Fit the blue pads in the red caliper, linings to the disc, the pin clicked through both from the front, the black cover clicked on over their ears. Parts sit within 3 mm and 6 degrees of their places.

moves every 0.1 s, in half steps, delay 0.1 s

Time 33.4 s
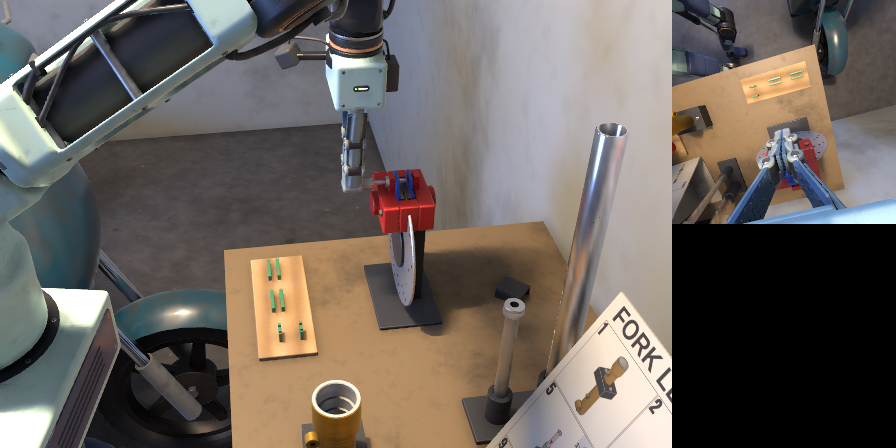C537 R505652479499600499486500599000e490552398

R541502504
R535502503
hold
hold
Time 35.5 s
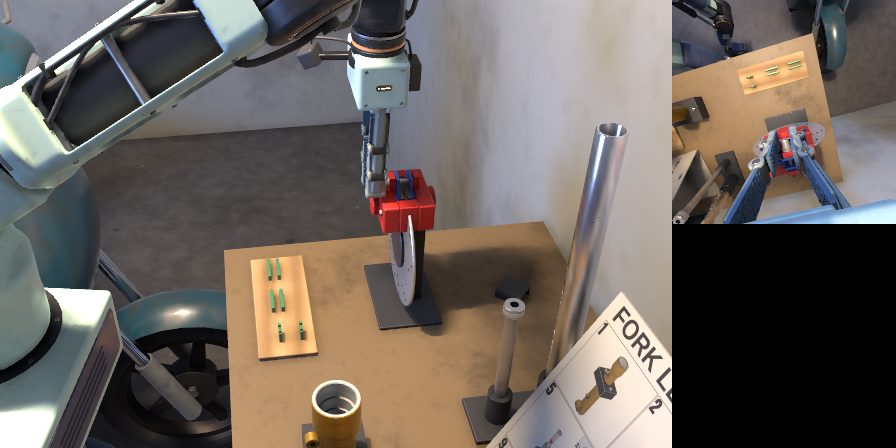C537 R510652479500600500486500599019e491553398

hold
hold
hold
hold
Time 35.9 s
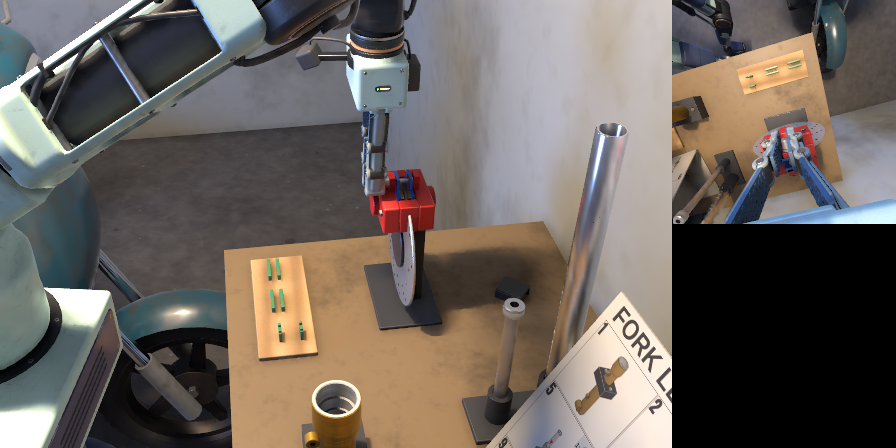C537 R510652479500600500486500599011e491553398

hold
hold
R496500500
R491500500
hold
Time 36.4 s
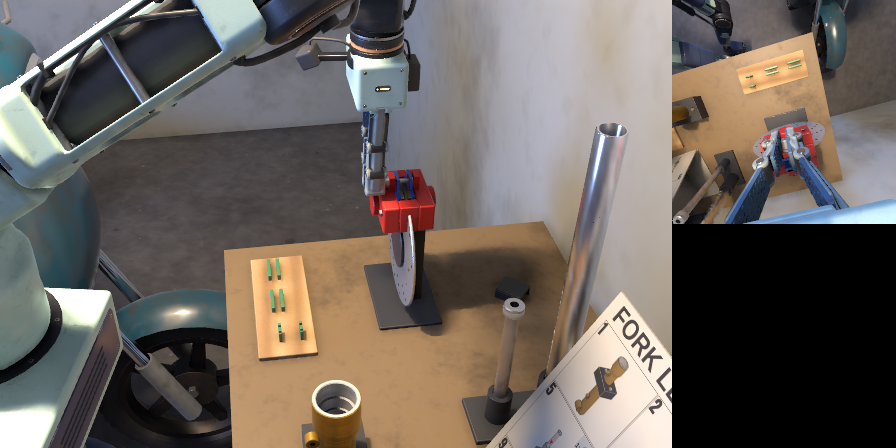C537 R510652479501600500486500599010e491553398

R491500500499500502500
hold
hold
R491500500499500502514
R491500500499500502510
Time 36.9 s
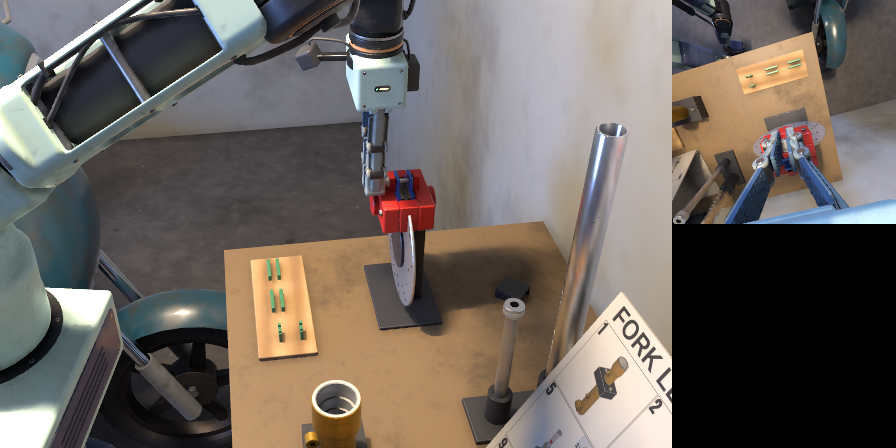C537 R509652479500600500486500599013e491553398

hold
hold
R500494500
R500482500
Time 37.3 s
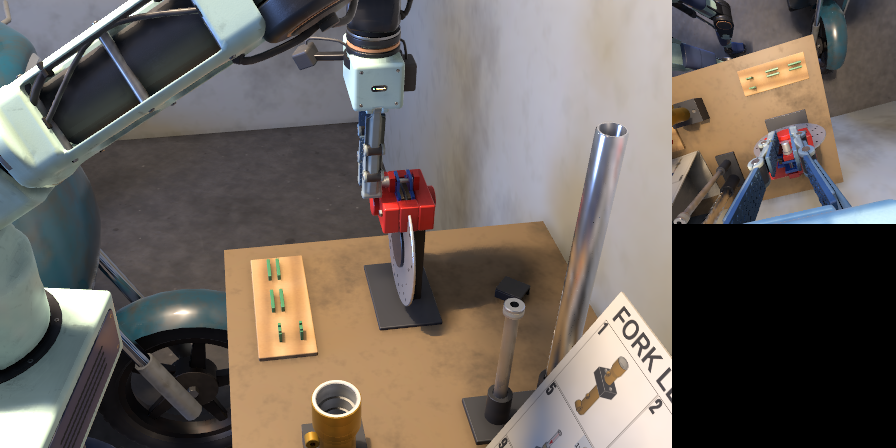C537 R509652479500600500486500599020e491553398

R503464499
R505448498500502500500
R518448501501510498500
R541464500499522497500
